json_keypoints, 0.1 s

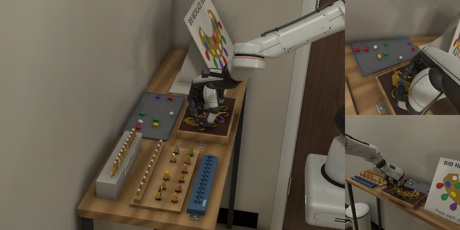R 527 75 884, 14 10 -99, 59 -81 0, 7, tips 24 46 155, 25 87 157, 9 62 101, -14 57 92, -31 57 82. Base. Camera 338 1573 1685, 16 -87 -46, -98 -19 4
{"arm": {"points": [510.3, 63.1, 1002.6, 519.5, 85.7, 884.4, 535.1, 64.0, 884.5], "thumb": [24.5, 46.2, 154.5], "index": [25.0, 86.5, 156.8], "middle": [9.4, 61.8, 100.8], "ring": [-13.6, 56.9, 92.2], "little": [-30.8, 56.8, 81.7]}, "base": [0.0, 0.0, 0.000]}

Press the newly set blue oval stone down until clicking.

{"arm": {"points": [511.7, 64.1, 1010.4, 520.6, 84.4, 891.7, 535.9, 63.1, 892.2], "thumb": [24.5, 47.0, 154.5], "index": [24.8, 86.3, 156.7], "middle": [8.3, 61.9, 103.8], "ring": [-14.6, 56.8, 93.5], "little": [-30.8, 55.8, 83.7]}}
